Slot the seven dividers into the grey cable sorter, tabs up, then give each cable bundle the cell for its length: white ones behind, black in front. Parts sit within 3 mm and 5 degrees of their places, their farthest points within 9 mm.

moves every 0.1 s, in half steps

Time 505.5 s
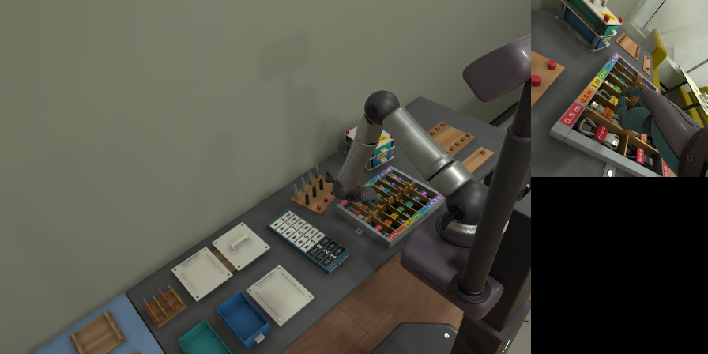C541 R556808540507600505578492563000t533578595i529610621m505540564r490538559l478537555e560675512

R501496498
hold
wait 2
R510498507
R520500519
R537504534
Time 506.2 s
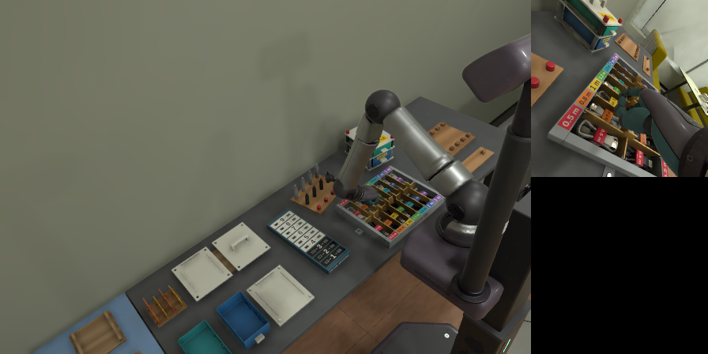C541 R557807542507600505578491563000t533578595i529610621m505540564r490538559l478537555e561675512

R547510545
R542520538
R528528525e508526520
R514528511e501528516
R507524504e498526513
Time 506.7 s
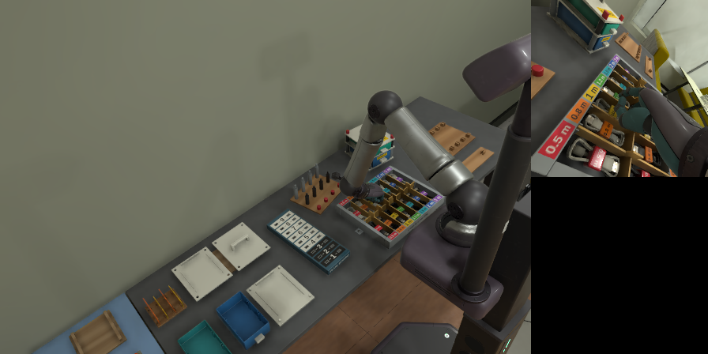C541 R563812548507600505578492563000t533578595i529610621m505540564r490538559l478537555e563678515

R504518500
R503514499
R503508499
R504504497
R505502498
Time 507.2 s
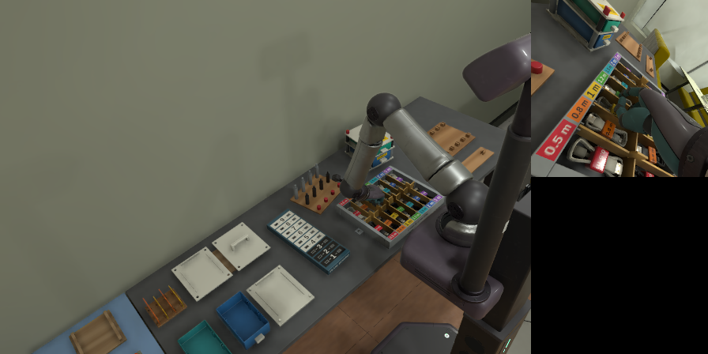C541 R563814547507600505578491563000t533578595i529610621m505540564r490538559l478537555e563680516

R508500497
R508500497
R508500497
hold
R505496498
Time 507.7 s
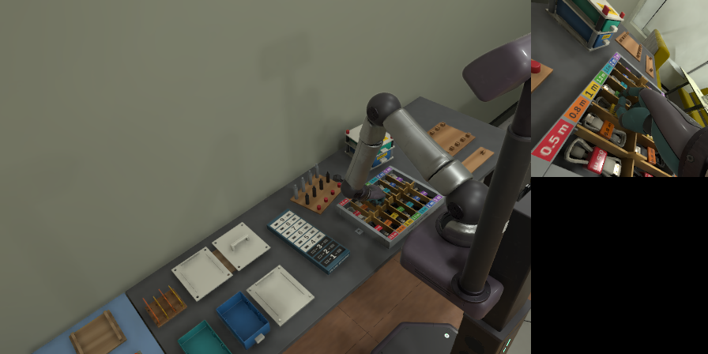C541 R564814547507600505577491563000t533578595i530610621m505540564r490538559l478537555e563680516

R505488498
R503478499
R503466499
R500460500
R501468498
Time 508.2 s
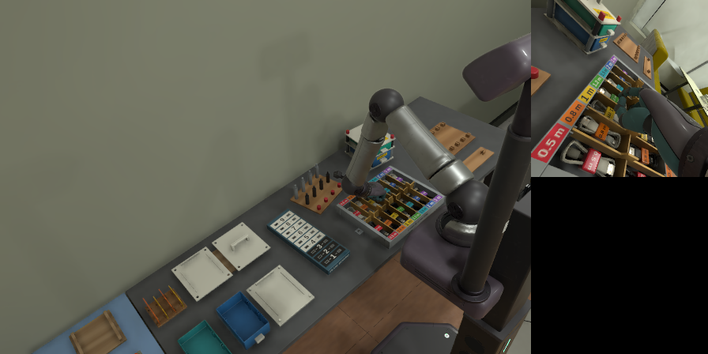C541 R565809547507600505578491563000t533578595i529610621m505540564r490538559l478537555e564676515

hold
hold
hold
hold
R503484495
R502472483
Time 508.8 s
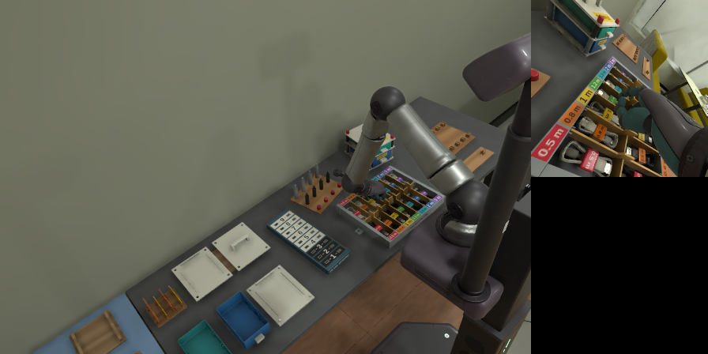C541 R565807547507600505578492563000t533578595i529610621m505540564r490538559l478537555e565674514

R502472450e500472482
R504480418e487476476
R506490410e481484475
R504494418e479490479
R503498430
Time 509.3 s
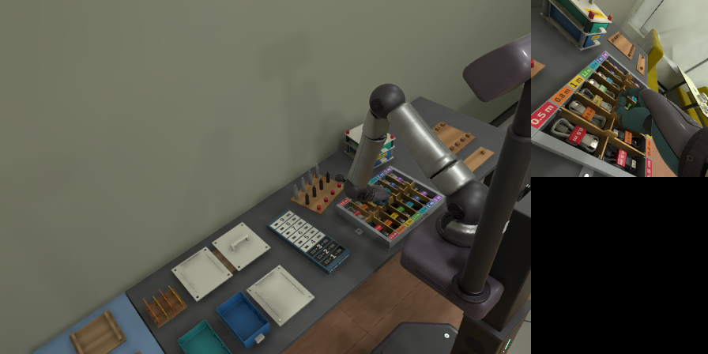C541 R565803534507600505578491563000t533578595i529610621m505540564r490538559l478537555e563669510

R505500436e443490448
R505502431e394488393
R504500419e364488345
R504498411e368498327
R502508419e386518340
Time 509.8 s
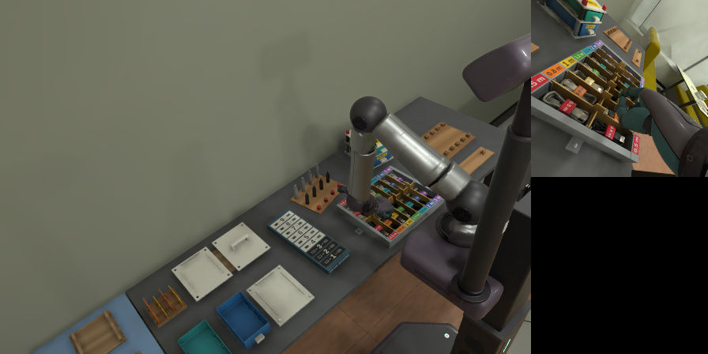C541 R565804519507600505577492563000t533578595i529610621m505540564r490538559l478537555e544667490

R503526435e406542368
R502542459e424558401
R504548478e440566431
R502542492e458556453
R504534497e469546467
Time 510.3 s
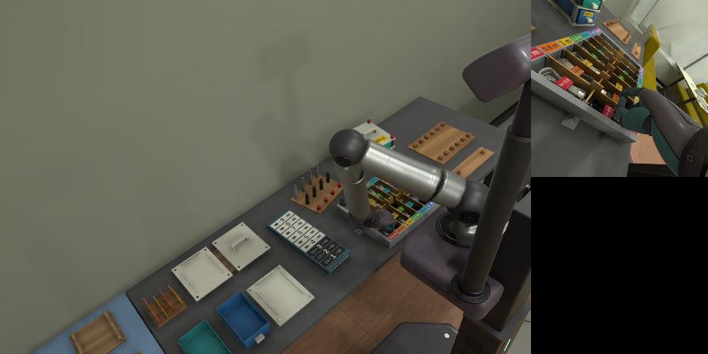C541 R566811511507600505578491562000t533578595i529610621m505540564r490538559l478537555e529677470

R503524499e480534477
R503516499e485524481
R502510501e489516486
R502504505e493512488
R503502508e495510491
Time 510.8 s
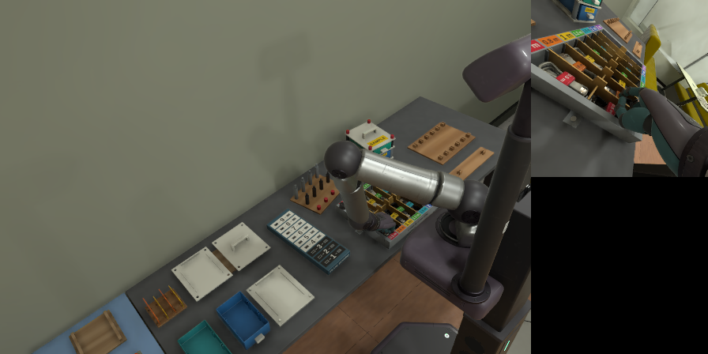C541 R566814511507600505578491562000t533578595i529611621m505540564r490538559l478537555e526682466

R505502509e495508491
R505502509e496508494
R505502509e496508494
R503500508e496506494
R502498505i502500500e497502492
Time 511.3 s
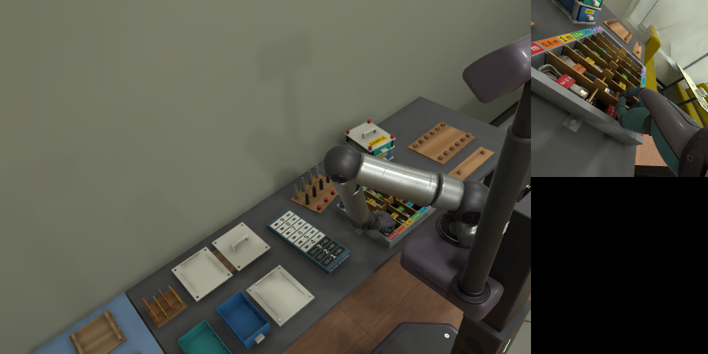C541 R566814512508600506578490562000t533578595i528609621m505540564r490538559l478537555e525683464

R503490504e500494491
R504482502i502501500e503484488
R501488498e502490487
R499502497e495506487
R497512496i499500500e491518487
